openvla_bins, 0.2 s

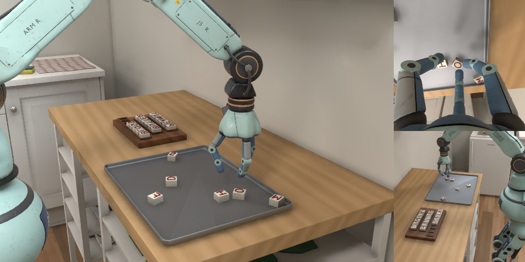R 98 90 1035, 0 94 34, 97 8 -22, 32, tips 0 -41 147, 13 8 147, -13 7 147. Base. Camera 1377, -1 -94 -33

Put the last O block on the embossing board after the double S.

138 140 116 127 134 131 57 128 128 128 128 128 128 128 128 128 128 128 128
